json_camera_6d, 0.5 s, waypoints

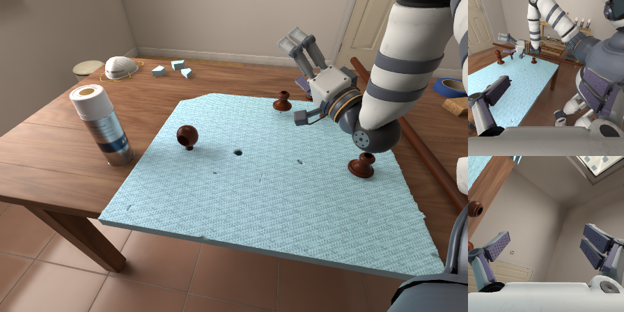R 128 -209 475, -46 -74 50, -42 -31 -85, 120. L -204 -9 132, 94 0 34, 27 62 -73, 120. Camera 403, 0 -70 -71
{"right": {"position": [0.128, -0.209, 0.475], "rotation": [-0.784, 0.598, 0.167, -0.420, -0.313, -0.852], "gripper": 0.120}, "left": {"position": [-0.204, -0.009, 0.132], "rotation": [0.216, -0.781, -0.585, 0.268, 0.624, -0.734], "gripper": 0.120}}

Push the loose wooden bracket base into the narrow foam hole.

{"right": {"position": [0.112, -0.201, 0.516], "rotation": [-0.972, -0.111, -0.207, 0.231, -0.613, -0.756], "gripper": 0.120}, "left": {"position": [-0.204, -0.009, 0.131], "rotation": [0.216, -0.781, -0.586, 0.267, 0.624, -0.734], "gripper": 0.120}}
